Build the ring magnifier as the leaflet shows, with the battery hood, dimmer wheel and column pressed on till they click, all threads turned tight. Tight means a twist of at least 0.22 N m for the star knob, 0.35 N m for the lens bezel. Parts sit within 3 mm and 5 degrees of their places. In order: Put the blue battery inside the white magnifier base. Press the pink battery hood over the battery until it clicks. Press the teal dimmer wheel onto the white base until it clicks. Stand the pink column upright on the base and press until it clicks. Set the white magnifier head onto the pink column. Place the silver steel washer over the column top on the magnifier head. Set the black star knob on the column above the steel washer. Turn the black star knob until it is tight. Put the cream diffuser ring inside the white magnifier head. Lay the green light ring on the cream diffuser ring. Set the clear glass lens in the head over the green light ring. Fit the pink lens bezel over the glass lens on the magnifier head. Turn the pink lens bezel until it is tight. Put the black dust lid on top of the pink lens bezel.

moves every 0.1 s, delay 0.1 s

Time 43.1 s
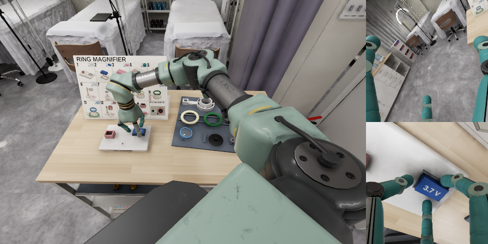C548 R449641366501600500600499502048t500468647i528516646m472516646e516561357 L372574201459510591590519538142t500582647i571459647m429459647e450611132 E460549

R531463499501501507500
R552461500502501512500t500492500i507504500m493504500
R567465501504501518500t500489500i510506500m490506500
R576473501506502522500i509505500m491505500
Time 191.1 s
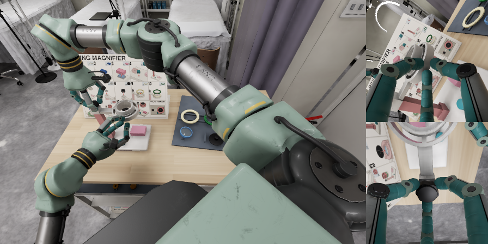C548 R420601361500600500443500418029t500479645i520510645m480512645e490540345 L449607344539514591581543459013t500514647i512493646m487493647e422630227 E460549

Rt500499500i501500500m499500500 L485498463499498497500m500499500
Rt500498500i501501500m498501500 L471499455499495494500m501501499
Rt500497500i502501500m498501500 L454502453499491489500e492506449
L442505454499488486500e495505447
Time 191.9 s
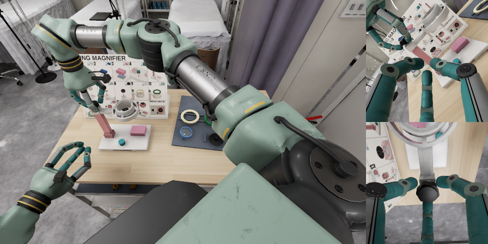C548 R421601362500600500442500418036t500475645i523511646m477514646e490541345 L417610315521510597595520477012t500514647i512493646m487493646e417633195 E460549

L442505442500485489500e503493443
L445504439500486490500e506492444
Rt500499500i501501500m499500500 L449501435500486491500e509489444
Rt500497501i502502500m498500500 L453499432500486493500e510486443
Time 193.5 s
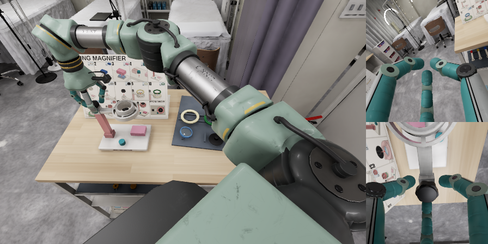C548 R420601362500600500442500418043t500471646i526515647m474515647e489541345 L369590218465509593594507534012t500514647i512493646m487493646e446608130 E460549

L509452443497494508500
L512455453497496508500e517491492
L512463466497497507500e511498497
L511472476498498505500
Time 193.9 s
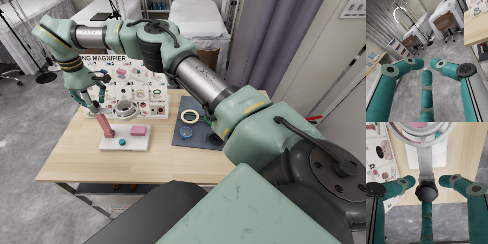C548 R420601362500600500442500418043t500471646i526515647m474515647e489541345 L372576203460510591591517538012t500514647i512493646m487493646e453603126 E460549

L507483486499499503500
hold
L503496498
L502498500
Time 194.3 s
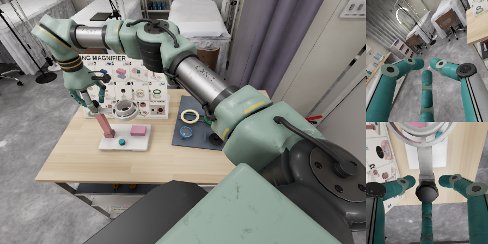C548 R420601362500600500442500418043t500471646i526515647m474515647e489541345 L373573201459510591590518539012t500514647i512493646m487493646e454602125 E460549

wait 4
R502499500 L502499500
hold
hold
R502495500
R502491500
R502484500
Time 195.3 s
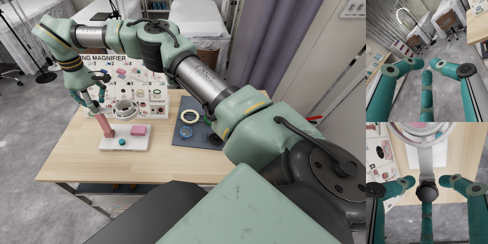C548 R420600362500600500442500418043t500471646i526515647m474515647e489540345 L373573201459510591590518539012t500514647i512493646m487493646e454602125 E460549

R504479500500500501500
R512470501501500505500
R523464503502500509500
R533468505504500515500
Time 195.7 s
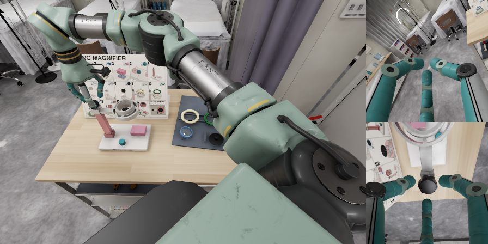C548 R425590363494600502443498418043t500471646i526515647m474515647e496535348 L373573201459510591590518539012t500514647i512493646m487493646e455602125 E460549

R539476507505500519500t500495500i504502500m497502500
R543486508507500523500t500487500i511506500m489506500
R545492508509500525500t500480500i517510500m482510500
R548496509511501528500t500475500i522513500m478513500
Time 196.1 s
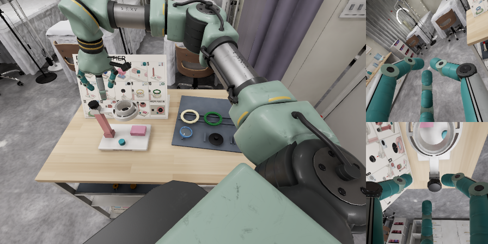C548 R437585366468594511444491418072t500455647i538521647m462521647e522538359 L373573201459510591590518539012t500514647i512493646m487493646e454602125 E460549

R553500510514501530500t500481500i517510500m483510500
R563504513516502528500
R571510516517502522500
R576516518515503512500
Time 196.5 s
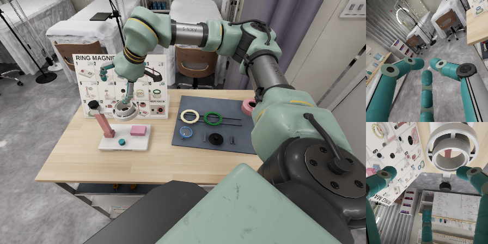C548 R454586371444579526445488417102t500440647i551529647m449529647e557550360 L373573201459510591590518539012t500514647i512493646m487493646e454602125 E460549

R576522520512503502500
R573527521510504496500m499501500
R570533522507504492500
R566538523502504486500
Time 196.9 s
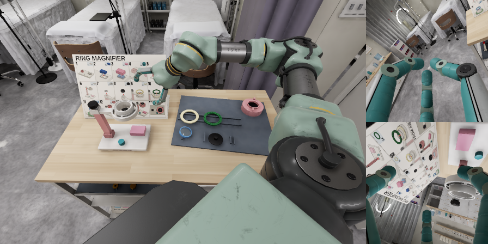C548 R482597379447575539441500419103t500440647i551529647m448530647e581554352 L372573201459510591590518539012t500514647i512493646m487493646e453602125 E460549

R561541523495503480500
R552541522487503474500e499496501
R543540520481502472500e482496510
R534540518477501471500e468497517
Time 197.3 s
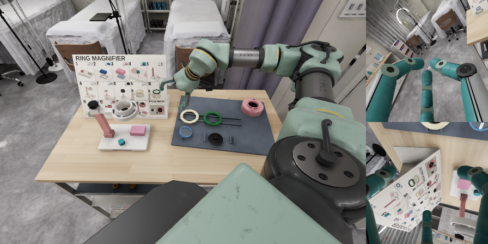C548 R499611387472592528440506420103t500440647i551529647m448530647e584554350 L372573201459510591590519539012t500514647i512493646m487493646e453602125 E460549

R530542516476500473500e463502518
R525544514478500477500e461506517
R521545512482500482500e464511514
R514540508488500489500e474511509
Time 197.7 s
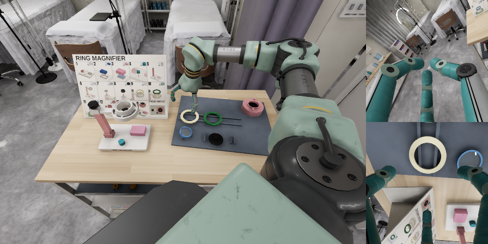C548 R508625391495600505441501419103t500440647i551529647m448530647e573556355 L373573201459510591590518539012t500514647i512493646m487493646e453602125 E460549

R508532504494500494500
R504519501
hold
hold
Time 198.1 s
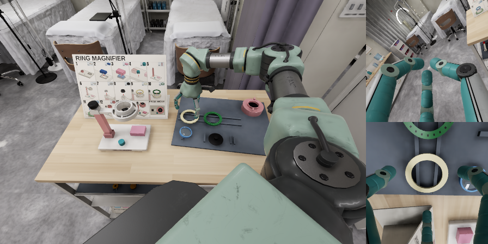C548 R510634392500600500441500419103t500440647i551529647m448530647e569558356 L373573201459510591590518539012t500514647i512493646m487493646e453602125 E460549

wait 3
R500499499
R499499499
hold
hold
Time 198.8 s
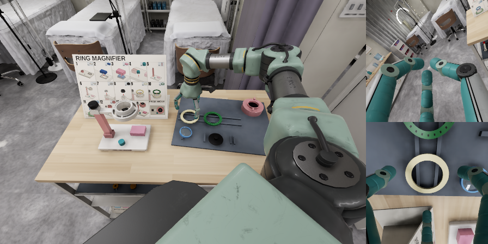C548 R510634392500600500441500419103t500440647i551529647m448530647e568558357 L373573201459510591590518539012t500514647i512493646m487493646e453602125 E460549

hold
R500508499
R501517499
R501525499
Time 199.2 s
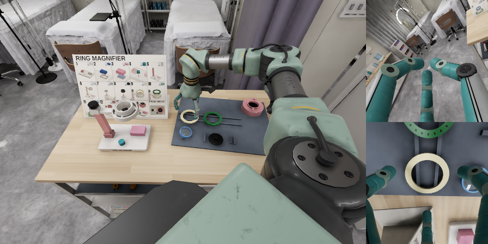C548 R510638392500600500441500419103t500440647i551529647m448530647e568560357 L373573201459510591590518539012t500514647i512493646m487493646e453602125 E460549

R501526499
R500524499
R500519499
R500511499
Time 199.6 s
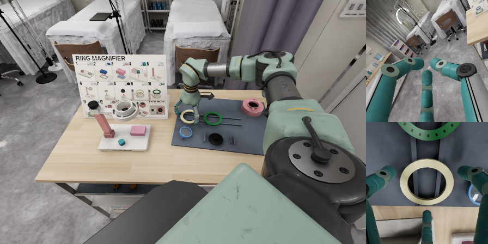C548 R510645392500600500441500419103t500440647i551529647m448530647e566564356 L373573201459510591590518539012t500514647i512493646m487493646e453602125 E460549

hold
hold
Rt500505500i497499500m503498500
Rt500513500i490495500m510494500
Rt500512500
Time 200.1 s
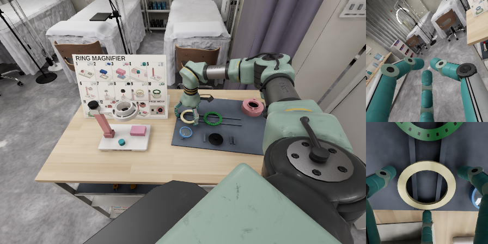C548 R510647392500600500441500419095t500445647i548528647m451528647e566565356 L373573201459510591590518539012t500514647i512493646m487493646e453602125 E460549

Ri490494500m510494500
Rt500495500i498499500m502499500
Rt500499500i493496499m507496499
Rt500505500i489493499m512494499
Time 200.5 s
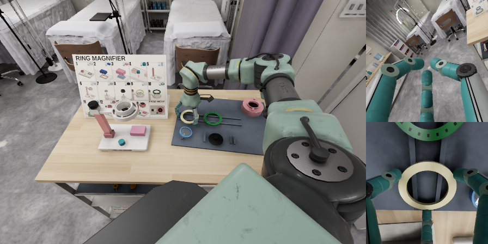C548 R510647392500600500441500419090t500447647i545526647m454526647e566565356 L373573201459510591590518539012t500514647i512493646m487493646e453602125 E460549

Rt500508499i487493498m513493498
hold
Rm512494499
hold
Rt500507500
hold
